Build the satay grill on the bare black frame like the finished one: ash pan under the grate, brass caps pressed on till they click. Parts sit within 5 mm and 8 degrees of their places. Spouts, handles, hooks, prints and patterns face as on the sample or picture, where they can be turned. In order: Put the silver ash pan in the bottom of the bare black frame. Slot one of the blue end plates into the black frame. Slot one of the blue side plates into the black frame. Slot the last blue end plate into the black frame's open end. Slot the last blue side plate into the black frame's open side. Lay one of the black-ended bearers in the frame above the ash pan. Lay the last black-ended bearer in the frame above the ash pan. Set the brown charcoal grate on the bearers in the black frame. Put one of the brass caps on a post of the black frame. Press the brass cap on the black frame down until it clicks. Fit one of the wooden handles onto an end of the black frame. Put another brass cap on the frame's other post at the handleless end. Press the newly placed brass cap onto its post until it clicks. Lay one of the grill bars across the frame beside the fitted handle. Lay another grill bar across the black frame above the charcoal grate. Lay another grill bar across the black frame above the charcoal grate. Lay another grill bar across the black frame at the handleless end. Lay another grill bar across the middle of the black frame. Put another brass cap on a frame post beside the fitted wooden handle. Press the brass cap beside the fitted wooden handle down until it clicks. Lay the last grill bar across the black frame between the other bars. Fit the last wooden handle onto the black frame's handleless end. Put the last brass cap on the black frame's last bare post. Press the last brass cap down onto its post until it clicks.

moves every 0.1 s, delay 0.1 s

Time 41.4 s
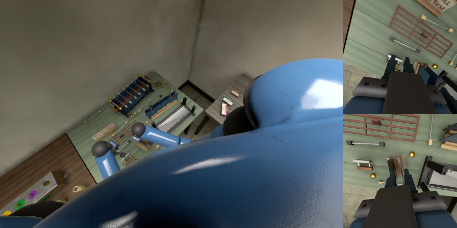C564 R449698300481598510548500588025e536649270 L410695275482598510547500588024e461647201

R500519500500500499500
R500524500
R500526500
R500527500
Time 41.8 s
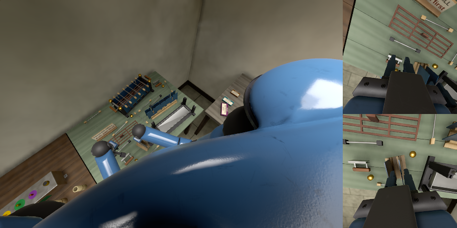C564 R449705300482598510548500588025e536649270 L410695275482598510547500588024e460647201

R500526500
R500521500
R500515500
R500507500
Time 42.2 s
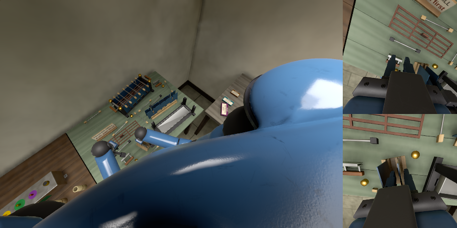C564 R449716300482598510548500588025e535649270 L410695275482598510547500588024e461647201

hold
R501500500
R501500500499500500476
hold
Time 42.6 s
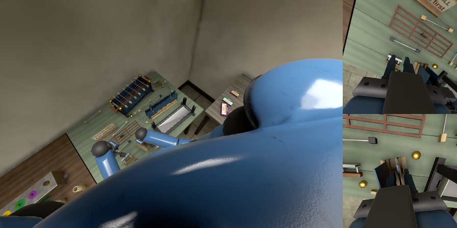C564 R449718300482598510548500588025e535649271 L410695275482598510547500588024e461647201

R500500500500500500500
hold
hold
hold
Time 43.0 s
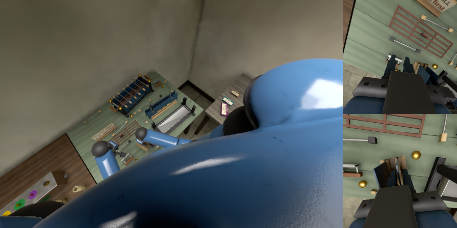C564 R449718300482598510548500588012e535649271 L410695275482598510547500588024e461647201

hold
hold
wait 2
R500488500
R500476500 L502499501
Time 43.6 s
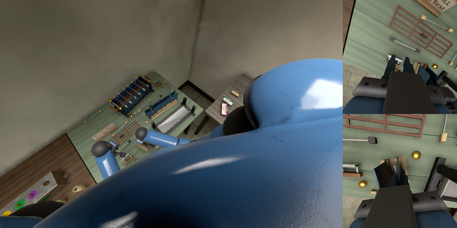C564 R449718300482598510548500588007e535649271 L410695275482598510547500588024e461647201

R502464501 L510499505
R505455504500501500500 L520500509
R511453510 L531500514
R519456515500502499500 L540500518500501500500
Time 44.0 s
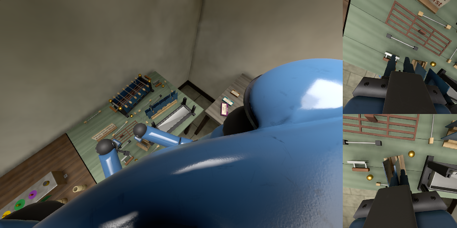C564 R451701301482598510549500587007e537649270 L416695278482598510547500588024e459647200

R526462521500503499500 L545500521
R531469526500503499500 L546501522
R535475530499504499500 L542503519
R538481532499505499500 L535504516500501500500
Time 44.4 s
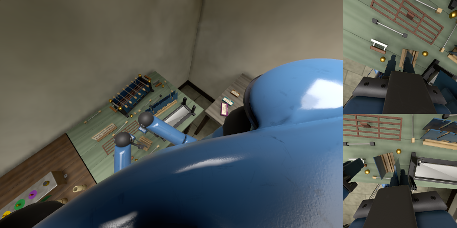C564 R463685311483598510552500585007e540650270 L435695287481598510548500588024e450648201

R539486532500505499500 L524507511
R540489533500504498500 L514508507
R540492533500504498500 L506505502
R540495533500505499500
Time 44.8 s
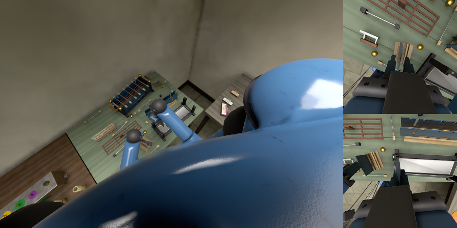C564 R480679325485598510558501582007e544650269 L444698291481598510548501588024e447649206

R541498534500505499500 L500500500
R541498534500505499500
R541499534500505498500
R541500534500504498500
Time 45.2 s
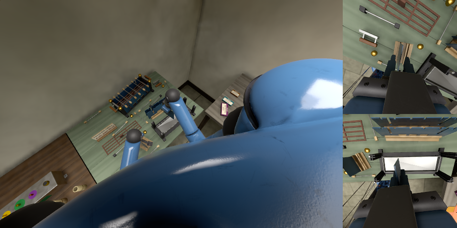C564 R498678340486599510564501577007e544650270 L444698291481598510548501588024e447649207

R541500534500504499500
R541500534500505499500
R541500534500505499500
R541501534500505499500
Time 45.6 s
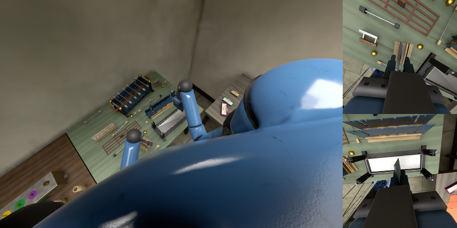C564 R516678355488599510569501573007e543649276 L444698291481598510548500588024e447649207

R541502534500505498500
R540504534500504498500
R535508530500504499500
R528511524500504499500
